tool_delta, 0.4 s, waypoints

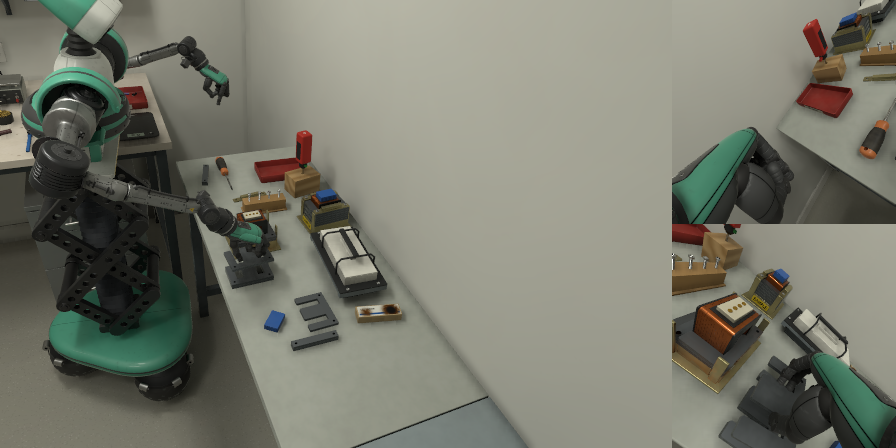R -166 931 1091, 3 100 1, 88 -3 47, 35, tips 15 23 125, 24 73 125, 6 73 125, -10 41 57, -22 42 51. L -377 810 1823, 0 100 1, -100 0 3, 0, tips 21 -44 81, 18 -47 124, 6 -44 75, -10 -40 66, -22 -39 59. Base. Camera 1005, 5 59 80, 100 -8 0

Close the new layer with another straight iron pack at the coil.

R534512428499502450485t501521495i499490498m500491497r501499500l501499501 L500501499500500500500t500500500i499498501m500500500r500500501l500500500 B500500500
